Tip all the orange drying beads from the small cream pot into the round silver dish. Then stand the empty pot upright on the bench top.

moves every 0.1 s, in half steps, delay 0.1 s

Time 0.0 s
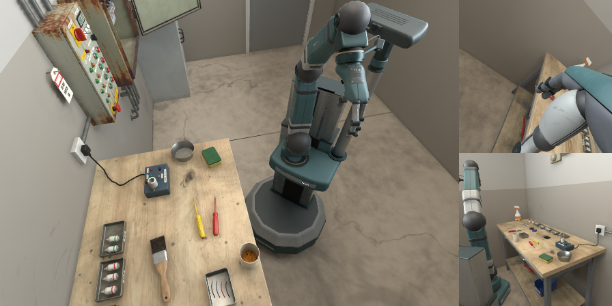C550 R575620374500600500500500400096t515488623i521606624m504606625e571637460

hold
R498500496500502500500
R492500490499506497500
R482500475497514493500
R471500462493524491500
R459504448491532488500
R445510437490540485500
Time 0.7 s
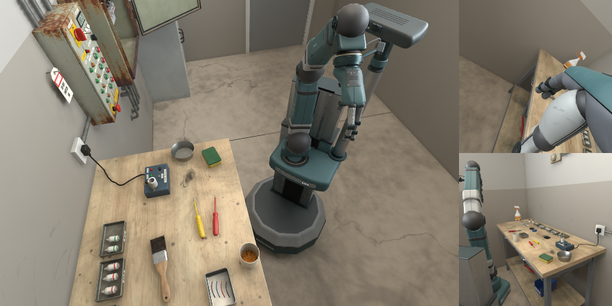C550 R572620370504600498490498401096t515488623i521606624m504606625e571637458

R433518430488546481500
R424526424486548480500
R420536431483546481500
R416546434483546481500
R414554442482544483500
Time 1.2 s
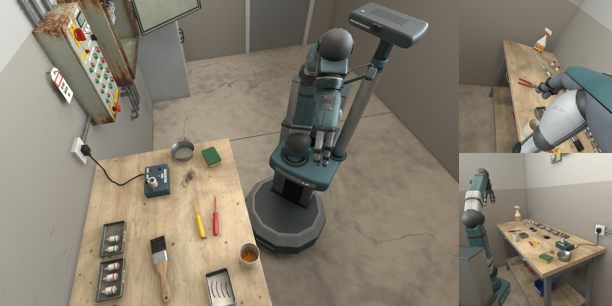C550 R554627349518596481448493415096t515488623i521606624m504606625e573636452

R413562446482542483500
R414570456481540484500
R414578460480538483500
R416586469481536484500
R417592476481534484500
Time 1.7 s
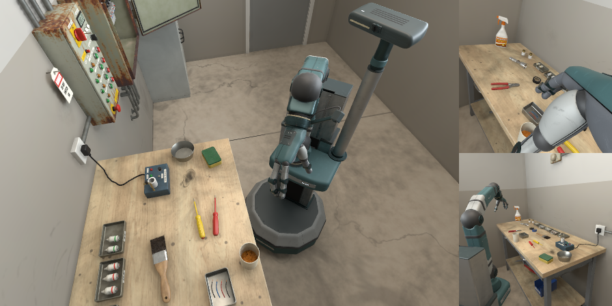C550 R533645335523588458420493440096t515488623i521606624m504606625e575636452

R420596485482534487500
R425600493482532487500
R429606502482530487500
R434612509484528488500
R446606521486524492500
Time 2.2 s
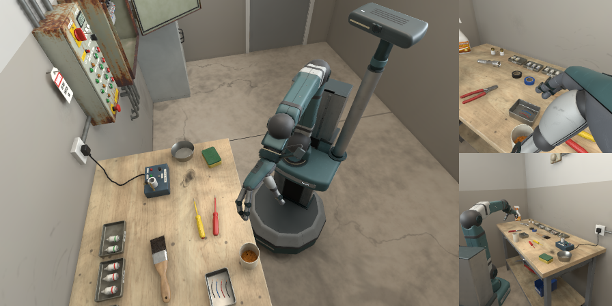C550 R514670331519577439406497466096t515488623i521606624m504606625e576636451

R457598530488520493500
R471582534491516495500
R479566532495512497500
R486546527498508499500
R492528521
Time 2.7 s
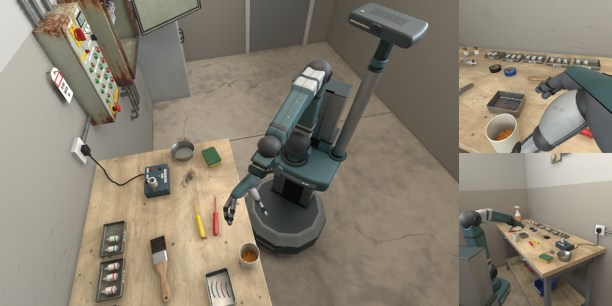C550 R506692338513571430402500481096t515488623i521606624m504606625e577636452

R497514512500502500500
hold
hold
R498502499t500501500i500499500m500499500
R500506493t500505501i500495501m500495500
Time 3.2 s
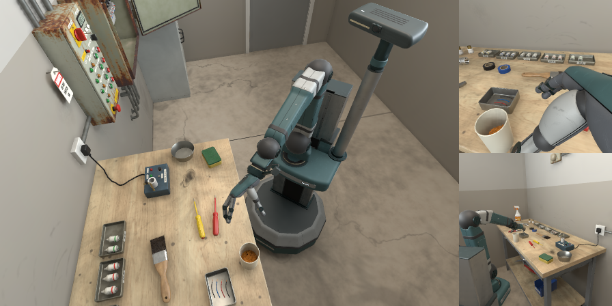C550 R505695340512570430402500482096t515488623i521605624m504606625e577636452

R501512487500498500500i500495501
R500524472500496500500t500504501m500499500
R500538461500496500500t500501500m500498500
R500550446498494499500
R499554439498494499500
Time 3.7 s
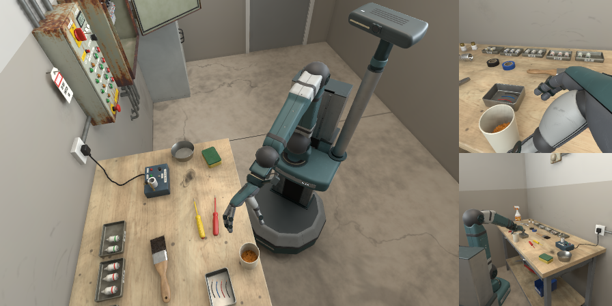C550 R505703332515570430402500479092t515493624i521600625m504601625e571635444

R500556437500492500500
R504554442500492500500
R506546450500494500500
R506536462500496500500
R505524475500496500500
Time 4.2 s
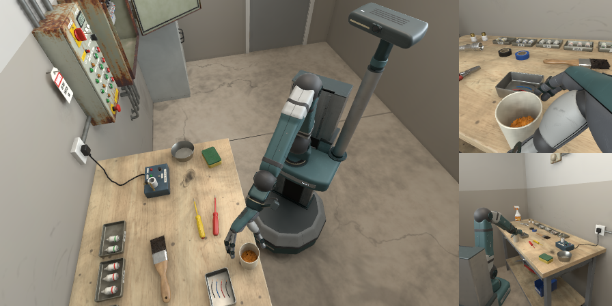C550 R506716318519571432404500473092t515493624i521600625m504601625e562637429

R504516486
R503508495
R501502498
hold
hold
Rt500507500i500495500m500495500
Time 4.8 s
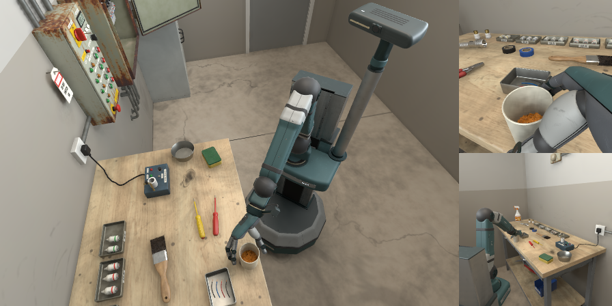C550 R507718316520570432404500472092t515493624i521600625m504601625e561637427

hold
Rt500506500i500495500m500495500
Rt500506500i500495500m500495500
Rt500507500i500495500m500495500
Rt500507500i500495500m500495500
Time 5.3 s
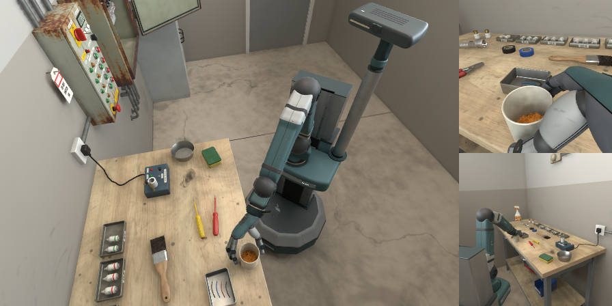C550 R507718316520570432404500472075t515502624i521592625m504593625e561637427

Rt500506500i500495500m500495500
Rt500505500i500495500m500495500
Rt500505500i500495500m500495500
Rt500505500i500495500m500495500
Rt500499500i500499500m500495500
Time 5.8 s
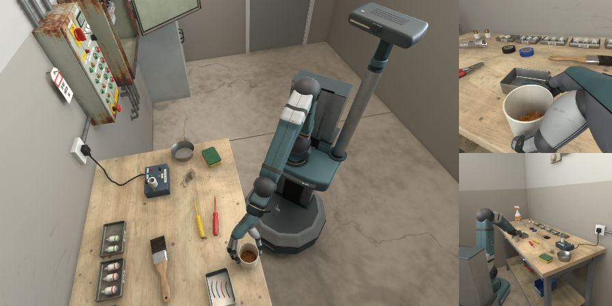C550 R507718316520570432404500472060t515510624i521585625m504585625e561637427

Rt499500500m499500500
Rt500507500i500497500m500499500
Rt500514500i500493500m500498500
R500498500t501516499i500490500m500496500
R500492500m500495499
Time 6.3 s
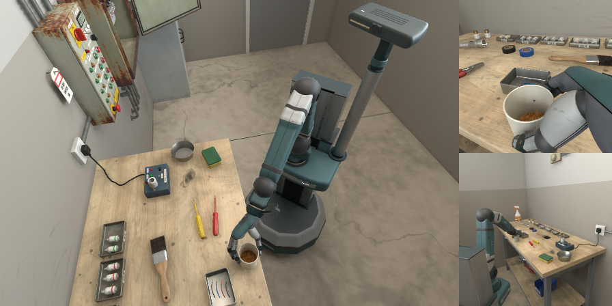C550 R507718316520570432404500472057t515512625i521584626m504585626e561637427

R499482502t501514498i500489499m500493499
R496464507499502502500
R488448516499504502500
R475440534501506503500
R461442554502510504500
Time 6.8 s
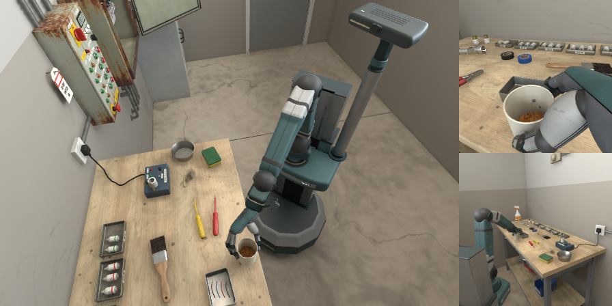C550 R504708319518571431403499474057t515512624i521583625m504584625e564636433

R451452571504510509500
R445466581507508516500
R444478586510508518500
R443484587512508519500
R442490589514508520500
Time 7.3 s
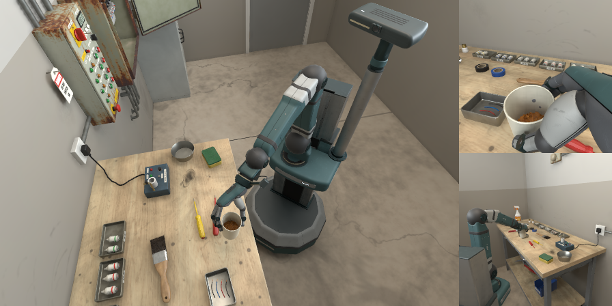C550 R490699340503576435402488481057t515512624i522583625m504584625e571635444

R443494592515508518500
R443496592515510518500
R445496593516510516500
R444498594516510516500
R445498593517512515500
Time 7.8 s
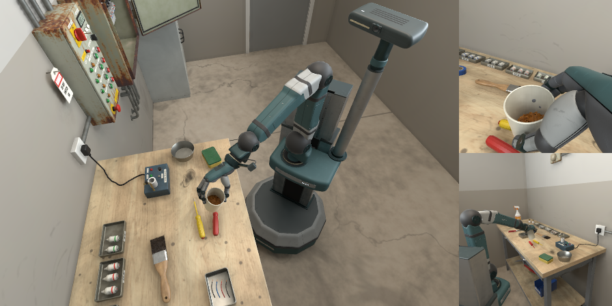C550 R477698361488583445404477486057t515512624i522583625m504584625e576636448

R445500596517512515500
R446502594516512512500
R448502595516514512500
R447502597516514512500
R447502597517514510500
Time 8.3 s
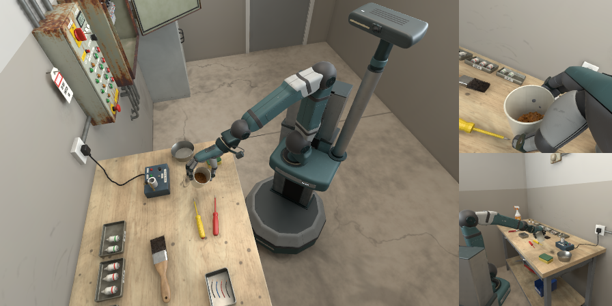C550 R462698388471587461406466494056t515512624i522583625m504584625e580636447

R449504598516514507500
R449502598516516507500
R451502599514516508500
R451504599515516506500
R452506600514516504500
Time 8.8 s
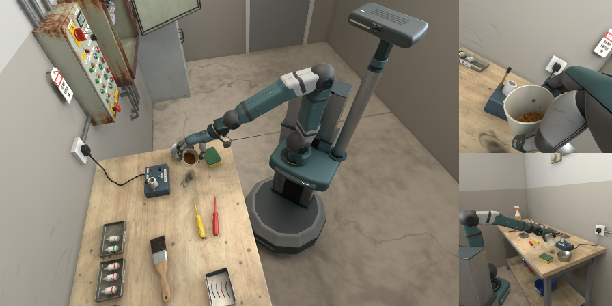C550 R449699412461589477408461501056t515512624i522583625m504583625e577635445

R452504600514516504500
R454504601511516504500
R456504602511518504500
R457504603510518503500
R462506596509516501500
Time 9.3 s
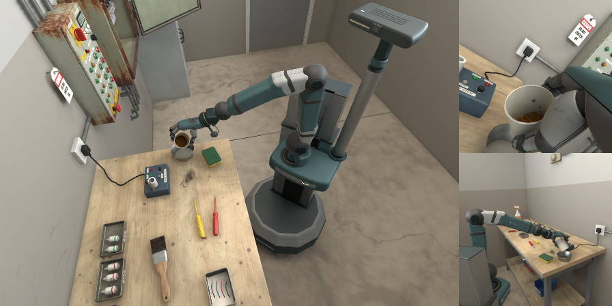C550 R438700438457590492410458511056t515512624i522583625m504583625e569635443

R466504584506514501500
R474504571504512500500
R480502558502510501500t502516498i498491499m501496499
R488502539500508500500
R492502525
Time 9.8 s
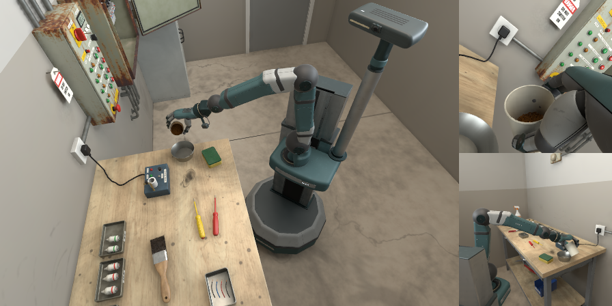C550 R431701454456590499411457519056t516512624i520583625m504584625e562636444

R496500514502502501500
hold
hold
hold
Rt500515498m500495499
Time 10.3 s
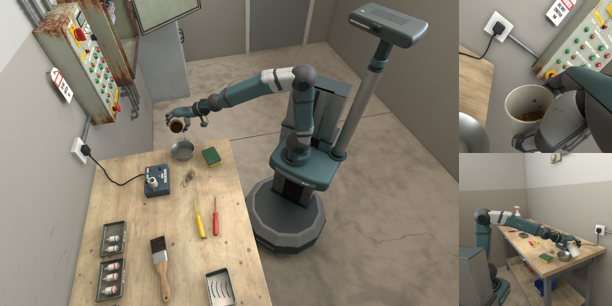C550 R431701456456590500412457519056t516512624i520584625m504584625e562636444

hold
hold
R500500500503498499500
R499500497509496501500
R498502496516490500500
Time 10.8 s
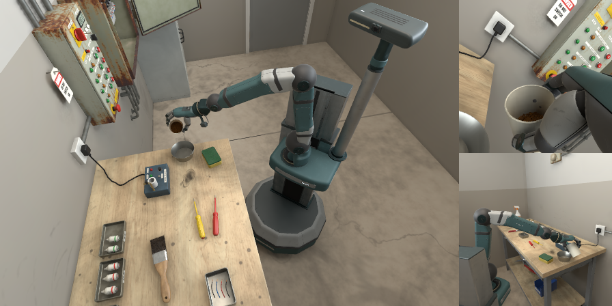C550 R430701456456590501412456517056t516512624i520583625m504584625e562636444

R496504495525486501500
R495506492533480499500t499515499i500490500
R496510488540476499500
R495512485547472500500
R496514484547472500500
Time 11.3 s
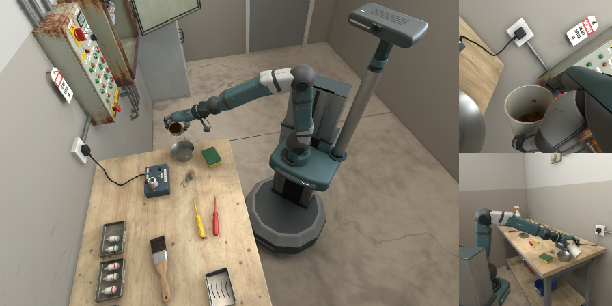C550 R429703455454586521411456485057t515512624i520583626m504584625e560636444

R497514482547472500500
R497516482547472503500
R497514482546474504500
R497514482544476505500
R498510485537478504500
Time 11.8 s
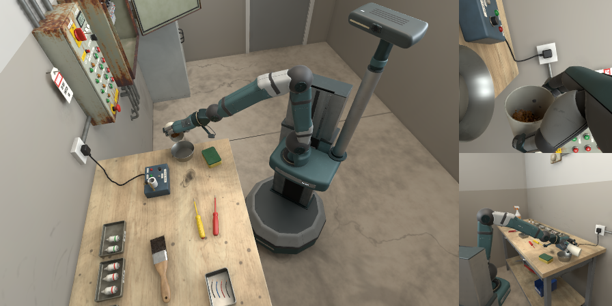C550 R428707451444571543420469448057t515512625i521583626m504584625e558636444

R499508486533482503500
R501504487530484504500
R500502488528484503500
R500500488528486503500
R500500488527486505500
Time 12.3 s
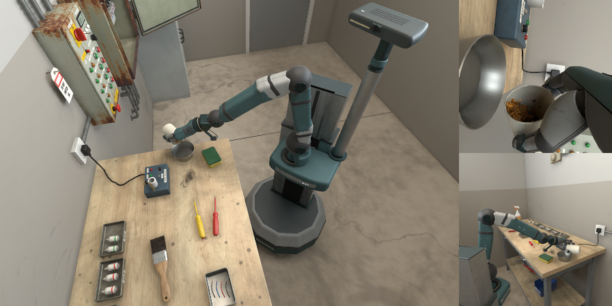C550 R427707448435556552430484430057t515512625i521583626m504584625e557636443

R503498488526486504500
R503498488526488504500
R502500489527488505500
R502500489527488505500
R504500489527488505500
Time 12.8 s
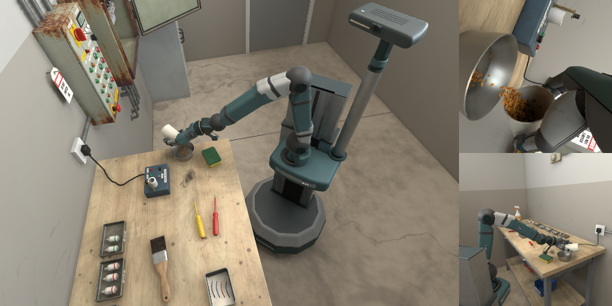C550 R427707445427539556439500420057t515512625i521583626m504584625e557636443

R504500489527488505500
R503500490529488506500
R502500489529488506500
R504502489531488507500
R505502487534486509500
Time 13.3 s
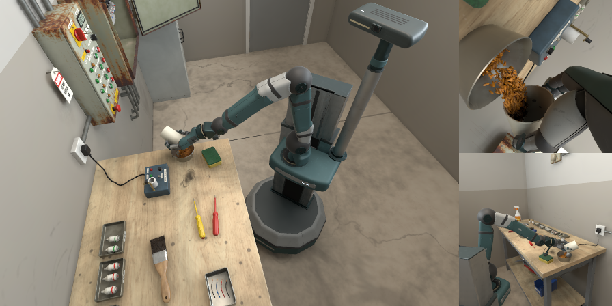C550 R428706443419520555448519417057t515512625i521583626m504584625e557636442

R504502489535486507500
R503502490534488506500
R504502493525492505500
R503502495516494505500
R501500498508498502500
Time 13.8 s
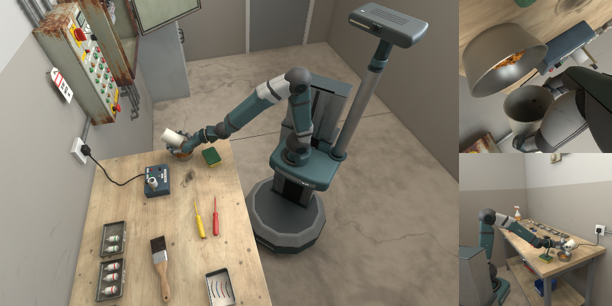C550 R429706440413502550454538420057t515512625i521583626m504584625e556636442

hold
R500500500500500500500t502516498i500490499m500494499
hold
hold
hold
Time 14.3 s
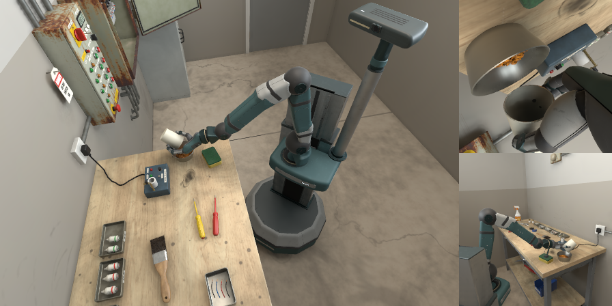C550 R429706440413501550454539420056t516512624i521583625m504584625e556636442

R502496497494500499500
R504494493486502496500
R506490485471506494500
R510486476455508489500
R518482462441510486500
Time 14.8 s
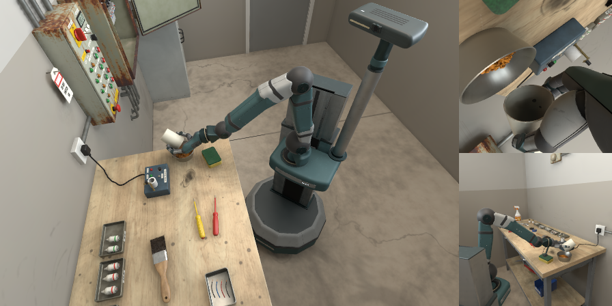C550 R430705437415515551453524415056t516512624i521583625m504584625e560636442

R525478450431512482500t500515498
R530478439426514479500
R533480429424514476500
R537482422427514475500
R539482419428514476500
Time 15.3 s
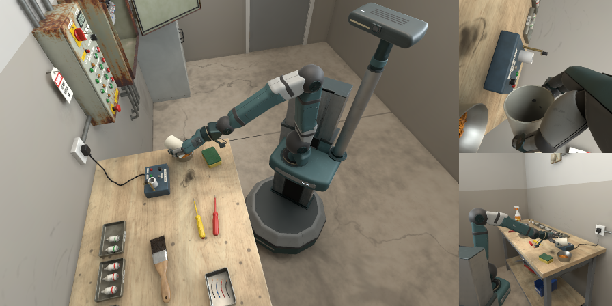C550 R439701420429560536443479421056t515512624i521583625m504584625e570635443

R540484417432514473500
R540486414435512473500
R542488411439512473500
R544492410440510471500
R545492408444510469500
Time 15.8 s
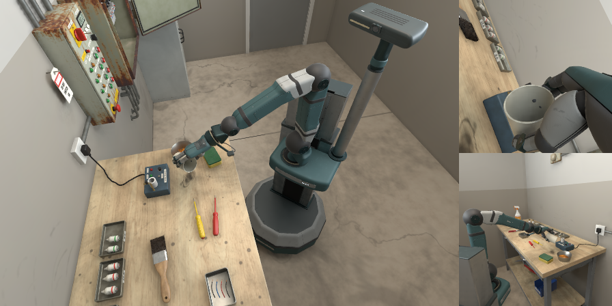C550 R450699397449586499426456449056t515512624i521583625m504584625e574635445

R545494406447510468500
R545496406449510468500
R546498407452510467500
R547500405455508466500
R547502402457508467500
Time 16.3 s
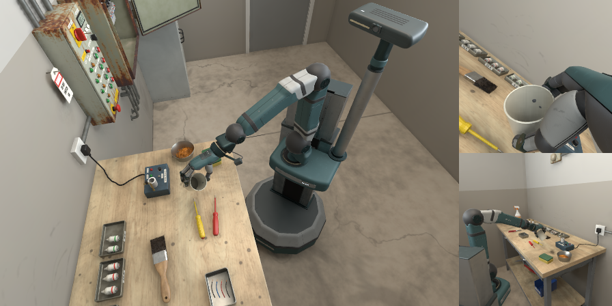C550 R463698372474589463410464476056t515512624i521583625m504584625e573635445

R548504400461508468500
R548506400464506467500
R549510401467506466500
R549516401471506466500
R549522399475504469500
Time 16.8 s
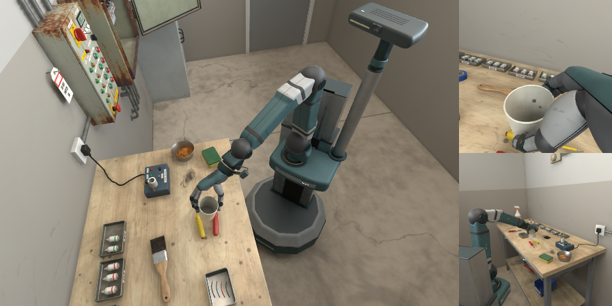C550 R475699348494579439402485489056t515512624i521583625m504584625e569635441

R547532402479500473500
R541544415487496483500
R535556433493492491500
R523558458
R512554477498496499500
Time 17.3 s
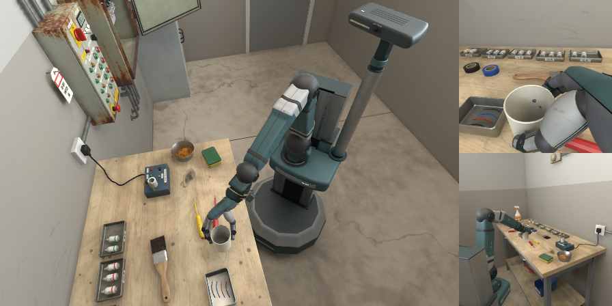C550 R485712326509570429401500488056t515512624i521583625m504584625e559637429

R506538490
R502524497
R502510501
hold
R499500502
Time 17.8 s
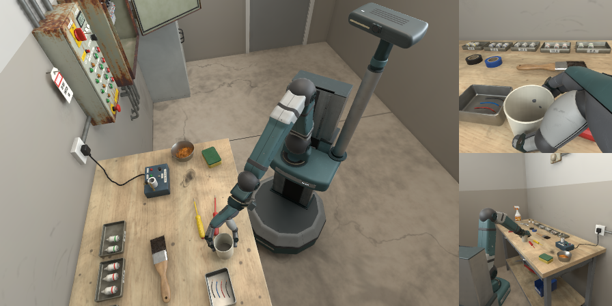C550 R486718324509570429401500487056t515512624i521583625m504584625e557638427

Rt499516498m501494499
hold
R500500500
Rt500508500i500495500m500497500
Rt501500500i499500500m499500500
R499500502t501498500i500502500m500502500
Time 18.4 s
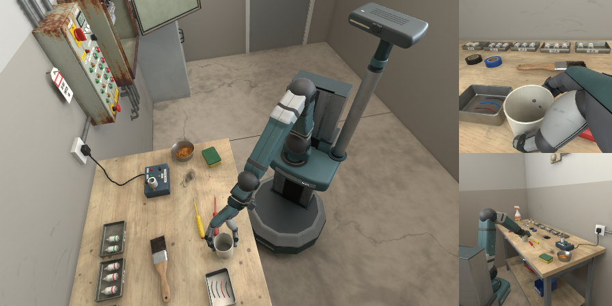C550 R486718324509570429401500487057t514511624i521583625m504584625e557638427

R500500504t500496500i500504500m500504500
R499498506t500489500i500510500m500511500
R499496506t500478499i500518500m500520500
R498490511500502500500t501483499m500517500
R499482518t500489498i500508499
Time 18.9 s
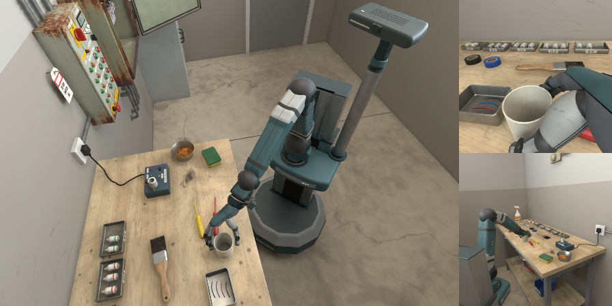C550 R486717326509570429401500488092t515493625i521600626m504600626e558638428

R500472528500504500500t500497499i500503499
R499464537500504500500
R499456544500506500500
R502452552500506500500
R505448554500506500500
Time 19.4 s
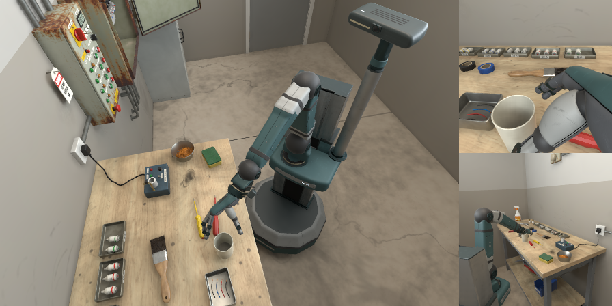C550 R486708335506570429400500492096t515488623i521605624m504606625e566636438

R504448551500506500500
R503456546500506500500
R503464539500506500500
R501474529
R500482519
